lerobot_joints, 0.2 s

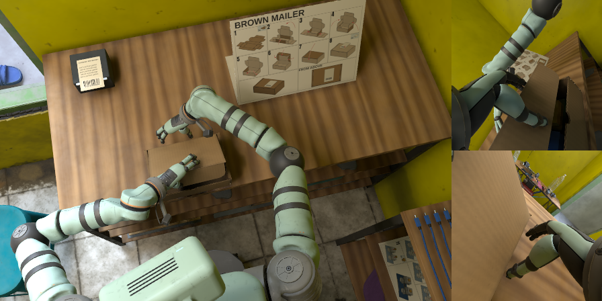R joints 71 30 -60 63 123 -77 -28, 540 -27 69, -11 0 -99, 4 100 0, 75, tips 13 -5 104, 18 83 105, 3 83 105. L joints 52 40 -60 128 36 -61 67, 402 -46 142, 24 -38 -89, -58 68 -44, 72, tips 15 4 104, 17 -81 106, 3 -81 105. Torso joints 261. Base. Camera 76 -74 1296, 31 -7 -95, -19 -98 2
{"right_j1.pos": 70.9, "right_j2.pos": 30.2, "right_j3.pos": -59.8, "right_j4.pos": 63.5, "right_j5.pos": 123.2, "right_j6.pos": -77.0, "right_j7.pos": -28.4, "right_grip.pos": 93, "right_thumb_x.pos": 12.5, "right_thumb_y.pos": -4.9, "right_thumb_z.pos": 104.5, "right_index_x.pos": 17.7, "right_index_y.pos": 83.3, "right_index_z.pos": 105.1, "right_middle_x.pos": 3.4, "right_middle_y.pos": 82.7, "right_middle_z.pos": 105.2, "left_j1.pos": 52.2, "left_j2.pos": 39.9, "left_j3.pos": -60.3, "left_j4.pos": 128.1, "left_j5.pos": 36.2, "left_j6.pos": -61.3, "left_j7.pos": 66.8, "left_grip.pos": 90, "left_thumb_x.pos": 14.9, "left_thumb_y.pos": 3.8, "left_thumb_z.pos": 104.0, "left_index_x.pos": 17.3, "left_index_y.pos": -81.3, "left_index_z.pos": 105.5, "left_middle_x.pos": 3.2, "left_middle_y.pos": -80.6, "left_middle_z.pos": 105.2, "t1.pos": 261.3, "forward.pos": 0.0, "left.pos": 0.0, "turn_left.pos": 0.0}

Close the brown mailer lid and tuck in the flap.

{"right_j1.pos": 70.8, "right_j2.pos": 30.2, "right_j3.pos": -59.8, "right_j4.pos": 63.5, "right_j5.pos": 123.2, "right_j6.pos": -77.0, "right_j7.pos": -28.4, "right_grip.pos": 94, "right_thumb_x.pos": 12.6, "right_thumb_y.pos": -4.9, "right_thumb_z.pos": 104.5, "right_index_x.pos": 17.7, "right_index_y.pos": 83.5, "right_index_z.pos": 105.0, "right_middle_x.pos": 3.4, "right_middle_y.pos": 82.9, "right_middle_z.pos": 105.2, "left_j1.pos": 54.0, "left_j2.pos": 42.6, "left_j3.pos": -64.3, "left_j4.pos": 125.6, "left_j5.pos": 31.0, "left_j6.pos": -48.2, "left_j7.pos": 55.6, "left_grip.pos": 72, "left_thumb_x.pos": 11.9, "left_thumb_y.pos": 0.6, "left_thumb_z.pos": 105.2, "left_index_x.pos": 17.6, "left_index_y.pos": -80.8, "left_index_z.pos": 105.6, "left_middle_x.pos": 3.2, "left_middle_y.pos": -80.6, "left_middle_z.pos": 105.2, "t1.pos": 261.7, "forward.pos": 0.0, "left.pos": 0.0, "turn_left.pos": 0.0}
